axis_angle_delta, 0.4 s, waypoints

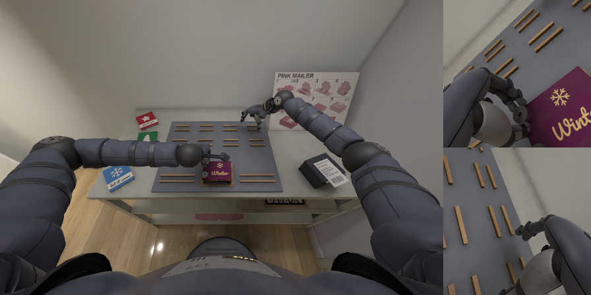R 681 -150 89, 1 2 -100, 71 71 2, 95, tips 16 -9 124, 24 102 126, 7 102 126, -10 40 66, -21 39 59. L 468 68 75, -1 0 -100, -100 9 1, 21, tips 14 -28 125, 24 -64 126, 6 -64 126, -10 -40 66, -22 -39 59. Base. Head 0 52. Camera 125 0 615, 61 0 -79, 0 -100 0

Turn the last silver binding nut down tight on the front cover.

right position: 0.0 0.0 0.0; gripper: 9.5; thumb: 0.0 0.0 0.0; index: 0.0 0.0 0.0; middle: -0.1 0.0 0.0; ring: 0.0 0.0 0.0; little: 0.0 0.0 0.0
left position: 0.0 -0.1 0.1; rotation: 0.02 -0.01 1.00 16.9; gripper: 0.4; thumb: 0.2 -1.0 -0.3; index: -0.1 0.7 -0.2; middle: 0.0 0.3 -0.2; ring: 0.0 0.0 -0.4; little: 0.2 0.0 -0.4
base: 0.0 0.0 0.0
head: 0.0 -0.1
